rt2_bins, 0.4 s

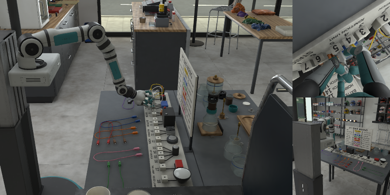R 733 252 53, 81 20 -55, 54 11 83, 38, tips 0 28 100, 19 -4 144, 16 21 108, -16 21 108, -19 -4 144. Base. Camera 561 -1636 1022, 6 90 -44, 100 -6 2

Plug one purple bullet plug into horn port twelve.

0 123 127 132 126 129 128 193 128 128 128 129 126 130 128 128 128 128 128 128 127 128 129 128 128 128
